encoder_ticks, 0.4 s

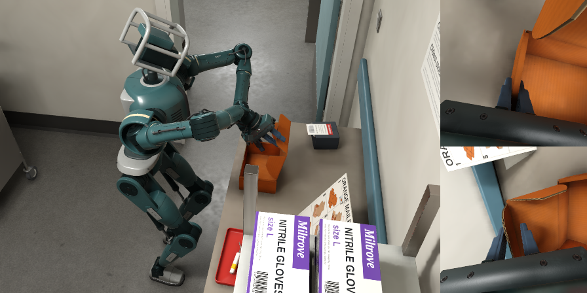R joints 122 18 -120 111 -122 64 14, 537 -38 247, 76 3 -65, -65 -2 -76, 26. L joints 93 36 -122 120 -140 66 -76, 452 135 44, 53 0 -85, 2 -100 0, 9. Torso joints 366. Base. Camera 606 -1357 1410, -17 72 -67, 98 20 -3
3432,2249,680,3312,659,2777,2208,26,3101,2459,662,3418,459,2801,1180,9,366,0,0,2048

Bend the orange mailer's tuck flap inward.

3449,2348,657,3371,636,2753,2177,32,3103,2463,663,3427,454,2804,1185,30,366,0,0,2048
